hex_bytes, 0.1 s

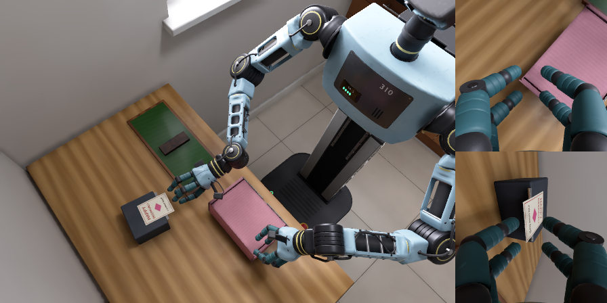R -115 982 356, -81 38 -44, -34 -93 -16, 27, tips 18 -22 131, 19 21 132, -19 22 131, -19 -22 131. L 141 933 188, -57 82 9, 16 0 99, 22, tips 18 19 132, 19 -19 131, -19 -19 131, -19 19 131. Base. Camera 1079, 4 89 46, 100 -4 0

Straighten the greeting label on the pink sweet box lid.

800800800800800800C33800800800800800800800800800800800800800800800800800800CD8800800800800800800800800800800800800800800800
